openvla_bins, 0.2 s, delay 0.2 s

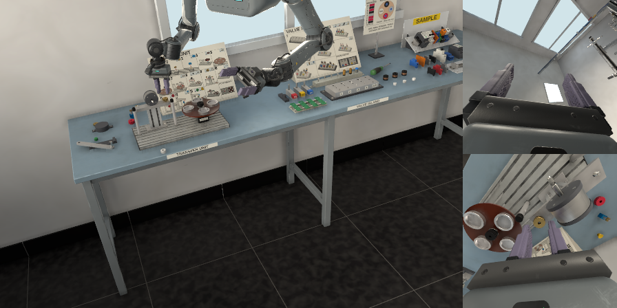R -319 -298 2070, 9 83 55, -98 -3 21, 33. L 5 -251 1534, -69 20 -70, 61 68 -40, 94. Base. Camera 1871, -9 -83 -55

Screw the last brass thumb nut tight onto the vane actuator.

107 125 110 114 111 135 111 128 128 128 128 128 128 255 128 128 128
